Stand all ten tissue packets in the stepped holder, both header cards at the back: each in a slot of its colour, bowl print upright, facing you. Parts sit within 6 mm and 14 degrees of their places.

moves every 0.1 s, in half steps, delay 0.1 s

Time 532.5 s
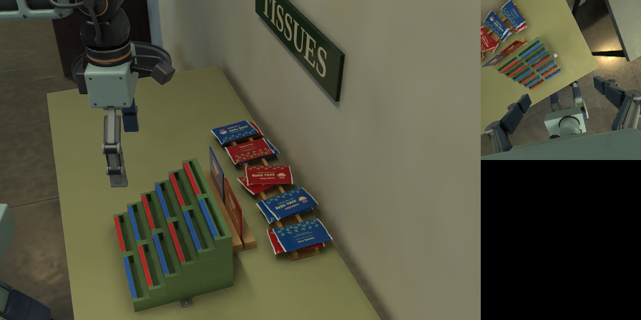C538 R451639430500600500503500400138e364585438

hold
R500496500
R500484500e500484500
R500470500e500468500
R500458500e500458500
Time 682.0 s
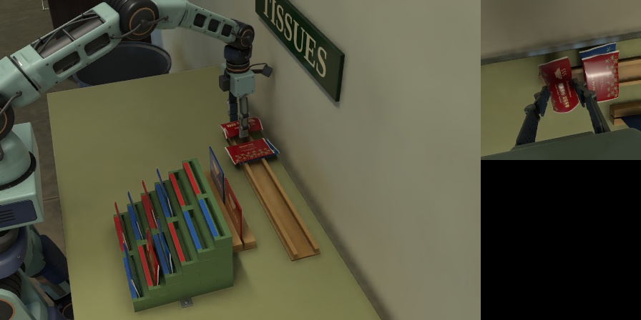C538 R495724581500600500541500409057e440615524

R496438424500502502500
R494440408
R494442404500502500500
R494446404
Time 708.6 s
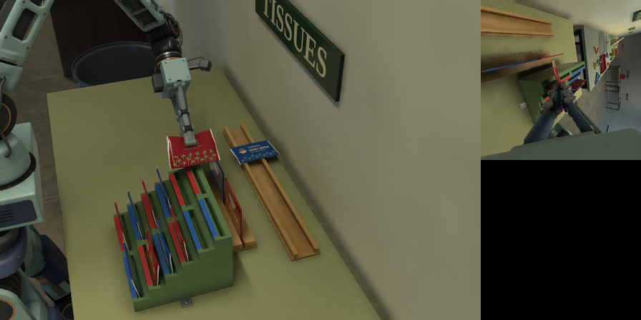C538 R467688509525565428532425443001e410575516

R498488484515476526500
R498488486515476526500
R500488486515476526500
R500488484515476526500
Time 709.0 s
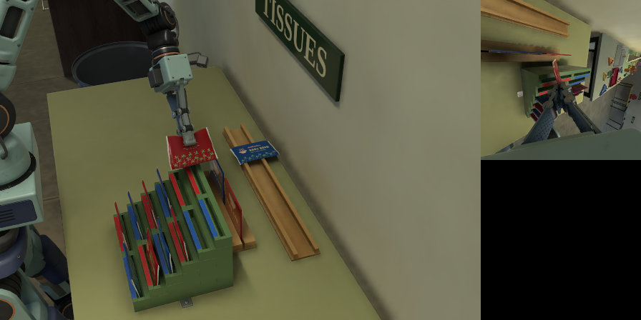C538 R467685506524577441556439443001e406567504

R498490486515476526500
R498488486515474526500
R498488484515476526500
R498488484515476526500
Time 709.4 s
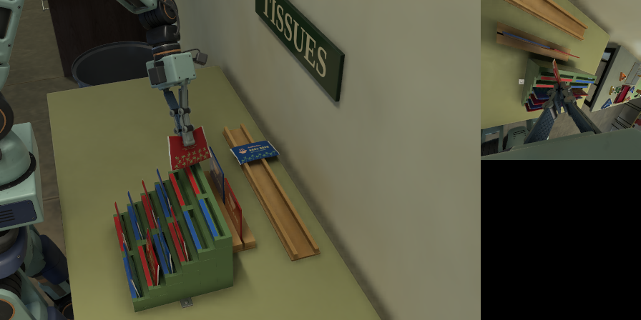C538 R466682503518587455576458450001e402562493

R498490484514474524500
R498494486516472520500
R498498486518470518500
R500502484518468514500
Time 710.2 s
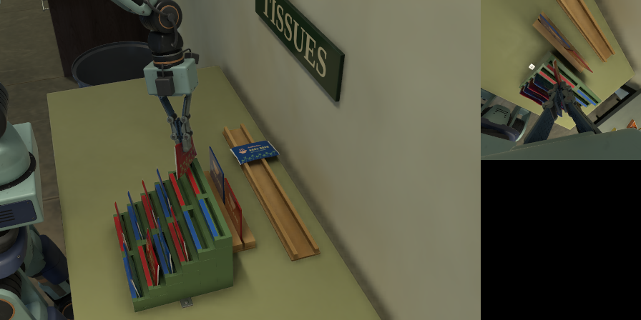C538 R466681496510599486598488484001e394557479

R498506486518468510500
R498504486518468510500
R498504486520468512500
R498504486520468510500
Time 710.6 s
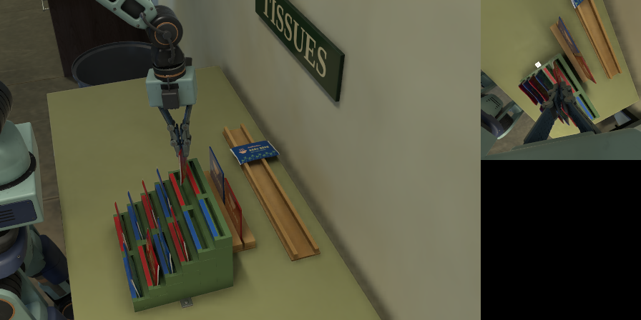C538 R465682493504600503600496506001e395557475

R498506488518470508500
R498504488516472508500
R498506490514478508500
R500510492510484506500
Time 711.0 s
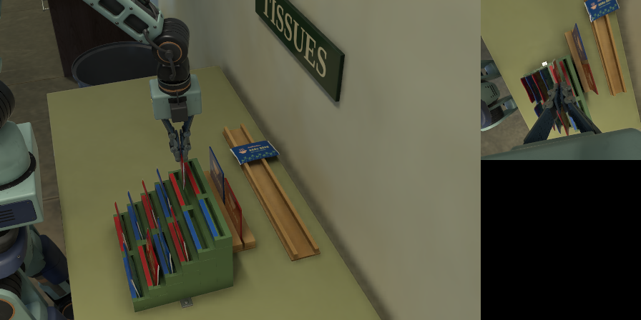C538 R465683490497599516597499525001e399559472

R500512496506488504500
R500512498
R500508498500498500500
hold
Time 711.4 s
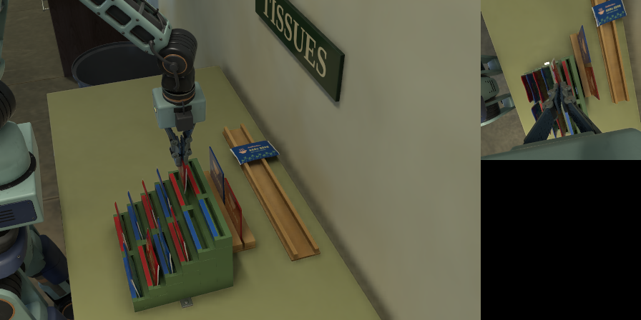C538 R465686490494598518595500531001e402560470

R500500500
hold
hold
R502510502494500498500
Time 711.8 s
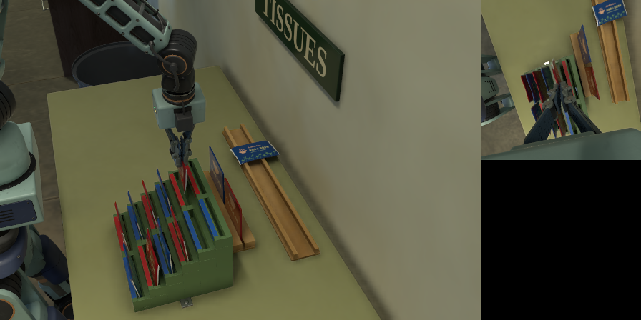C538 R465686490494598518595500531001e402560470

R506520504490498496500
R504526504492498496500
R502526500
R500522494
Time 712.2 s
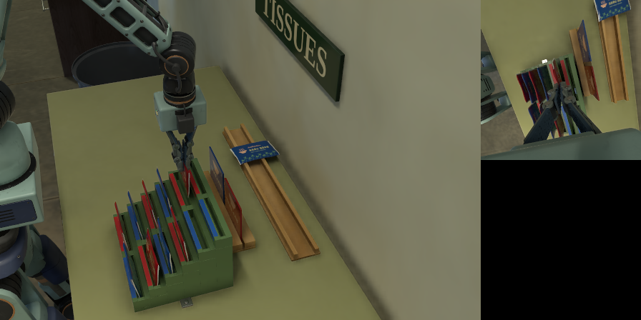C538 R466691490496599513595500531001e405561472

R500514492
R502506486
R504502480498500500500
R502504488490500496500
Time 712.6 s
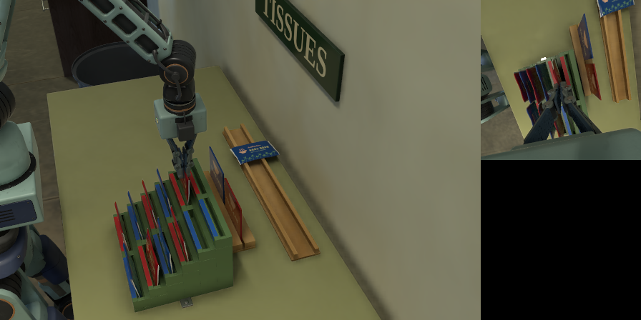C538 R466693487496599512595500532001e406561471

R498508502482500492500
R494512512478500490500
R494516512478502490500
R496518510482502492500
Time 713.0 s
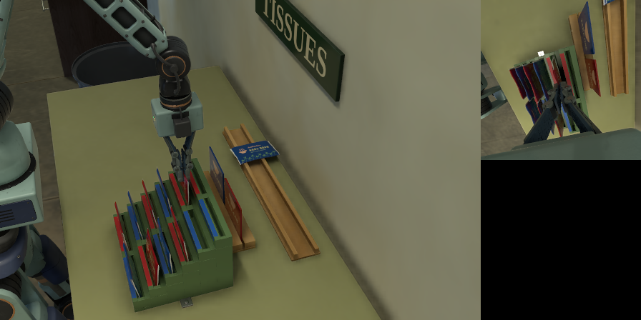C538 R465696489502600498595499531001e405561476

R496518508488502494500
R494516506496508492500
R494510506500512492500
R496506504502510496500
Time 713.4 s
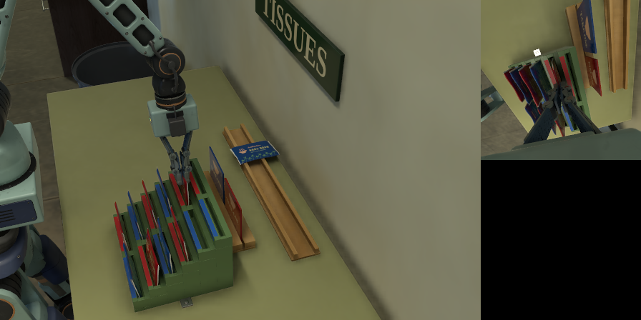C538 R464699490507599492596495526001e405561480

R500502502502506498500
R500502500500504498500
hold
hold
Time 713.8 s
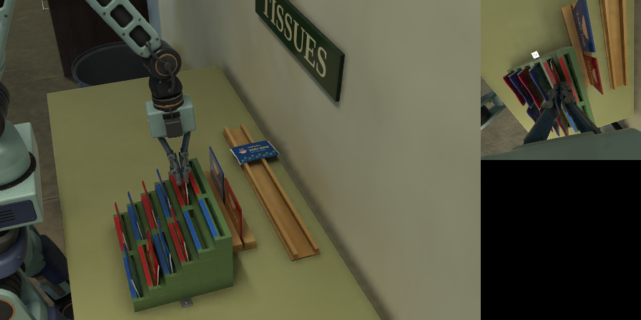C538 R464699490508599492597493523001e405561480

hold
R500500500500500500508
hold
hold
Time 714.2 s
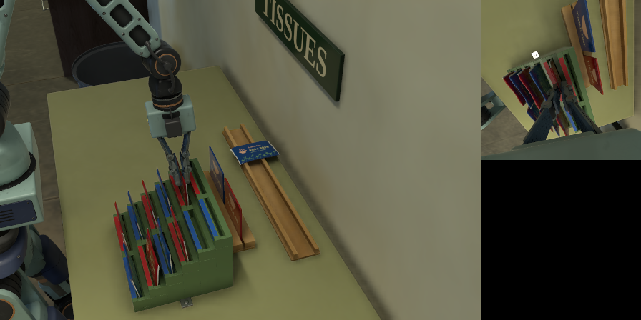C538 R464699490508599492597494522013e405561480

hold
hold
R500488500
R502470500
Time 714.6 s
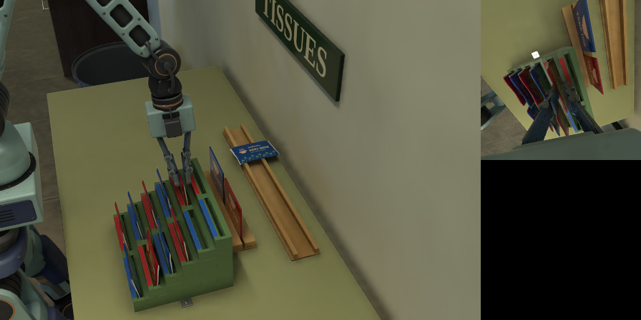C538 R464699490508599492597494523014e404561480

R508452512502508500500
R515442526502518502540
R523456538502528502540
R527484545502534500540
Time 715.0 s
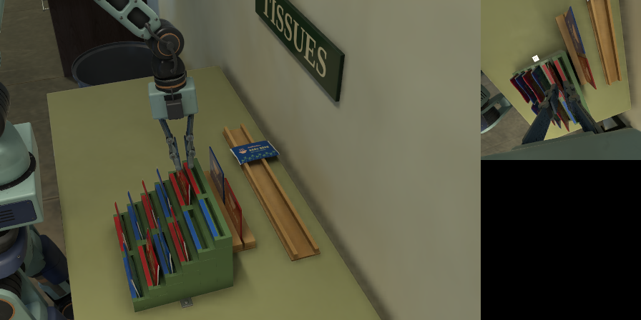C538 R467688495507599493599494510022e400559480

R529500549502538500540
R529504551504538500540
R529506549504536500540
R529508549504538500527
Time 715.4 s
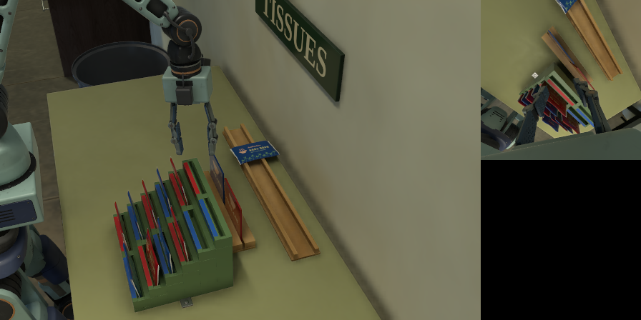C538 R473688506505600493598494482076e407562485

R531514549504538500500
R531522549504538500500
R531528551504538500500
R529532551504536498500
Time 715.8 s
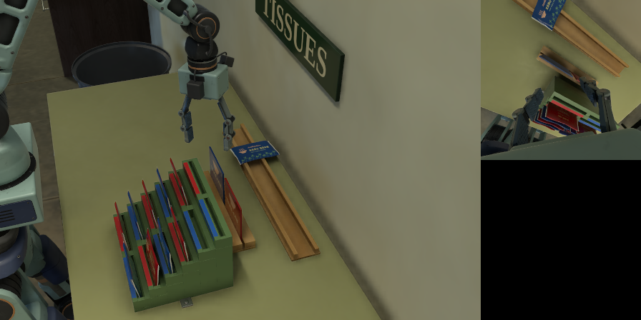C538 R480693517502600494589496454089e415568492

R531534555504536498500
R537538563504538500500
R543546571504536500500
R548550577504534498500
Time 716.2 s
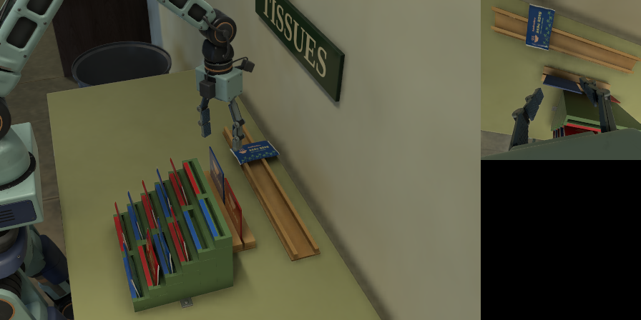C538 R488701531500600496572497431089e425578502

R548552583504534498500
R550552583504534498500
R548550579504532498500
R546548575504530498500
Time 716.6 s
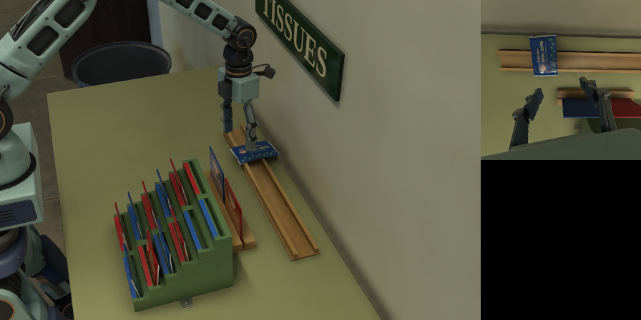C538 R498713549500600498552498415089e434594514

R539544565504524498500
R533538551502520498500
R519528534502512498500
R508522516502506498500
